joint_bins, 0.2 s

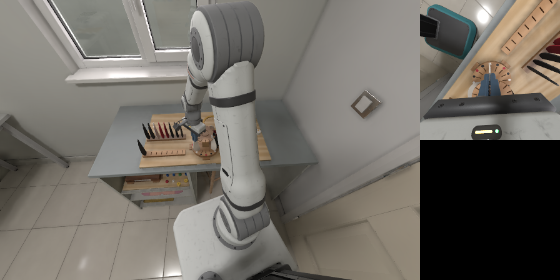R joints -3 21 125 3 36 63, 474 28 162, -1 3 -100, 88 48 0, 2. Torso joints 516. Base. Head -20 52. Camera -6 124 760, 58 -22 -78, -35 -94 0

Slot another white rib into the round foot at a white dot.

131 128 126 133 131 121 0 128 128 128 128 128 128
